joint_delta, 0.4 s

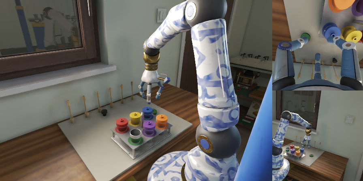R joints 9 13 -10 109 2 59 -88, 445 -120 143, -1 0 -100, 37 93 0, 62, tips 0 -39 147, 34 19 147, -34 20 146. Torso joints 430. Base. Camera -76 410 522, 69 -59 -42, -65 -76 0

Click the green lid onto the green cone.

R565626498426531448390500t500500500i500500500m499501500
